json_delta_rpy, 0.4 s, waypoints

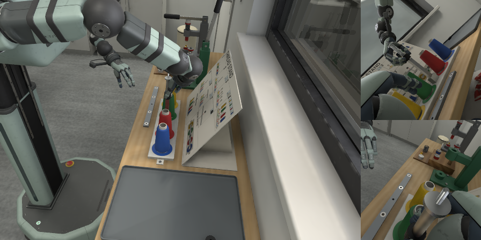R 497 1 917, -45 -3 -89, 15 98 -12, 19, tips 12 22 104, 20 53 105, 6 56 105, -8 34 55. L 301 166 837, 36 -34 -87, -65 58 -50, 81, tips 13 11 103, 20 -89 104, 5 -89 105, -8 -34 56. Base. Camera 559 -787 1430, -1 78 -62, 100 6 7

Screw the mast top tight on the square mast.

{"right": {"position": {"x": -0.4, "y": -0.1, "z": 1.6}, "rotation": {"roll": -0.2, "pitch": 0.7, "yaw": -49.1}, "grip": 0.02, "thumb": {"thumb_x": 2.6, "thumb_y": 21.0, "thumb_z": -7.5}, "index": {"index_x": -0.8, "index_y": -9.7, "index_z": -2.8}, "middle": {"middle_x": -0.9, "middle_y": -12.4, "middle_z": -4.8}, "ring": {"ring_x": 0.0, "ring_y": 0.0, "ring_z": -4.1}}, "left": {"position": {"x": -0.1, "y": -0.2, "z": 0.0}, "thumb": {"thumb_x": 0.0, "thumb_y": -0.3, "thumb_z": 0.1}, "index": {"index_x": 0.1, "index_y": 0.0, "index_z": 0.0}, "middle": {"middle_x": 0.1, "middle_y": 0.0, "middle_z": 0.0}, "ring": {"ring_x": -0.1, "ring_y": 0.4, "ring_z": 0.0}}}
